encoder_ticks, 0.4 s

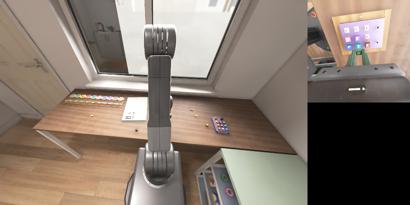R joints -7 38 120 -1 22 -81, 384 -29 66, 1 0 -100, 100 -3 1, 17. Torso joints 434. Base. Camera -87 8 739, 71 7 -70, 10 -100 0
1973,2485,3410,2041,2293,1123,17,434,0,0,2048

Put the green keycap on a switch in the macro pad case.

1829,2487,3465,2045,2237,1248,0,434,0,0,2048
